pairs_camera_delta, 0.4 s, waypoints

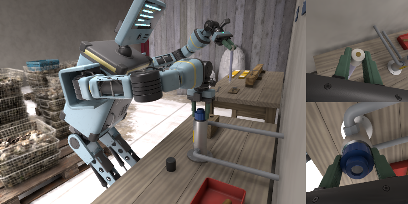R 214 59 920, 5 95 30, 80 14 -58, 51. L 444 -306 1146, 40 76 -52, -89 19 -41, 21. Base. Camera 566, -5 -95 -31

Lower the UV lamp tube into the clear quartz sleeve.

R: position x=-1 y=+0 z=+0 rotation rx=+2.9 ry=+49.8 rz=+15.3 grip=-10 | L: position x=+0 y=+0 z=+0 grip=-6
